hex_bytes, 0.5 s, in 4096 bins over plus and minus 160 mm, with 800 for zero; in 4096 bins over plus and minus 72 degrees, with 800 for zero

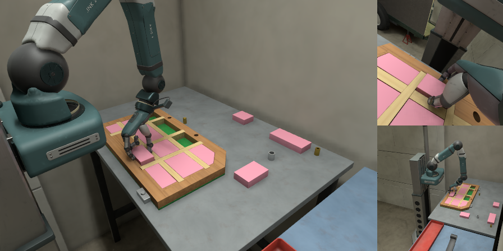R -181 478 702, 15 97 -19, -82 2 -58, 30, tips 15 14 125, 15 74 125, 7 45 66. Base. Camera 524, -2 48 88, 100 5 0

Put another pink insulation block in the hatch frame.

8017F77F77FA7FD801A1C80576B80E7FA87D80A800800800800800800
